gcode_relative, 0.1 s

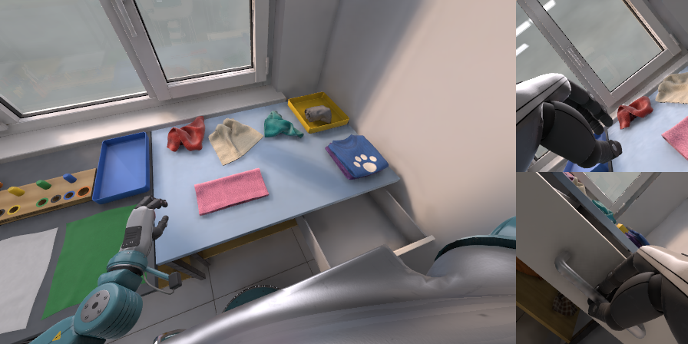R 87 -439 624, 44 0 -90, 90 -1 44, 0, tips 15 43 123, 21 52 125, 3 48 124. L 426 140 847, 61 -18 -77, -77 10 -63, 20, tips 15 -29 124, 21 -64 125, 4 -64 125. Base. Head -20 54. Camera 155 -25 1307, 55 -20 -81, -34 -94 0

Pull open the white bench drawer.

T1 G91 G1 X-4.3 Y0.3 Z-0.1
T2 G91 G1 X0.0 Y0.0 Z0.0 A0.0 B0.0 C0.0 S20.5
